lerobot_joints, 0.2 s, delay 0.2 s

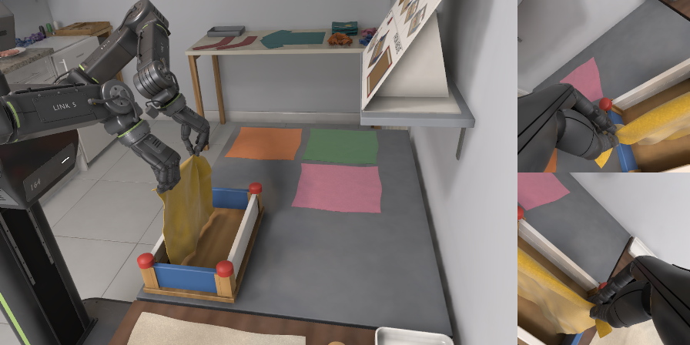R joints 131 33 -115 114 93 -69 77, 480 -82 256, -15 0 -99, 99 0 -15, 0, tips 13 33 105, 18 44 106, 4 42 105, -11 38 102, -23 40 92. L joints 133 32 -120 116 90 -71 94, 478 100 233, -13 -4 -99, -96 -25 14, 0, tips 14 -31 104, 19 -42 106, 2 -37 105, -11 -38 103, -24 -40 92. Torso joints 645. Base. Camera 859 -742 713, -22 83 -52, 97 21 -7
{"right_j1.pos": 131.0, "right_j2.pos": 33.3, "right_j3.pos": -114.9, "right_j4.pos": 113.6, "right_j5.pos": 92.9, "right_j6.pos": -69.2, "right_j7.pos": 77.4, "right_grip.pos": 0, "right_thumb_x.pos": 13.1, "right_thumb_y.pos": 33.1, "right_thumb_z.pos": 105.0, "right_index_x.pos": 17.6, "right_index_y.pos": 44.2, "right_index_z.pos": 106.1, "right_middle_x.pos": 4.4, "right_middle_y.pos": 41.8, "right_middle_z.pos": 104.5, "right_ring_x.pos": -10.6, "right_ring_y.pos": 37.8, "right_ring_z.pos": 102.2, "right_little_x.pos": -23.2, "right_little_y.pos": 39.8, "right_little_z.pos": 91.9, "left_j1.pos": 132.8, "left_j2.pos": 31.8, "left_j3.pos": -120.5, "left_j4.pos": 116.4, "left_j5.pos": 90.3, "left_j6.pos": -71.0, "left_j7.pos": 94.5, "left_grip.pos": 0, "left_thumb_x.pos": 13.9, "left_thumb_y.pos": -30.8, "left_thumb_z.pos": 104.4, "left_index_x.pos": 18.8, "left_index_y.pos": -42.3, "left_index_z.pos": 105.6, "left_middle_x.pos": 2.4, "left_middle_y.pos": -37.5, "left_middle_z.pos": 104.9, "left_ring_x.pos": -10.7, "left_ring_y.pos": -38.4, "left_ring_z.pos": 102.5, "left_little_x.pos": -23.6, "left_little_y.pos": -39.6, "left_little_z.pos": 91.8, "t1.pos": 644.6, "forward.pos": 0.0, "left.pos": 0.0, "turn_left.pos": 0.0}

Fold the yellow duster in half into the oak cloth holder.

{"right_j1.pos": 136.2, "right_j2.pos": 32.7, "right_j3.pos": -116.4, "right_j4.pos": 113.5, "right_j5.pos": 99.2, "right_j6.pos": -69.4, "right_j7.pos": 75.2, "right_grip.pos": 0, "right_thumb_x.pos": 17.2, "right_thumb_y.pos": 64.5, "right_thumb_z.pos": 88.4, "right_index_x.pos": 16.2, "right_index_y.pos": 25.3, "right_index_z.pos": 97.2, "right_middle_x.pos": 4.3, "right_middle_y.pos": 35.7, "right_middle_z.pos": 101.2, "right_ring_x.pos": -10.6, "right_ring_y.pos": 37.7, "right_ring_z.pos": 102.2, "right_little_x.pos": -22.7, "right_little_y.pos": 39.7, "right_little_z.pos": 91.8, "left_j1.pos": 138.2, "left_j2.pos": 30.3, "left_j3.pos": -122.4, "left_j4.pos": 116.4, "left_j5.pos": 97.2, "left_j6.pos": -71.7, "left_j7.pos": 95.8, "left_grip.pos": 0, "left_thumb_x.pos": 16.9, "left_thumb_y.pos": -60.0, "left_thumb_z.pos": 90.0, "left_index_x.pos": 15.0, "left_index_y.pos": -23.2, "left_index_z.pos": 96.1, "left_middle_x.pos": 4.7, "left_middle_y.pos": -30.3, "left_middle_z.pos": 100.6, "left_ring_x.pos": -10.6, "left_ring_y.pos": -39.0, "left_ring_z.pos": 102.5, "left_little_x.pos": -23.5, "left_little_y.pos": -39.5, "left_little_z.pos": 91.8, "t1.pos": 644.2, "forward.pos": -0.1, "left.pos": 0.0, "turn_left.pos": 0.0}
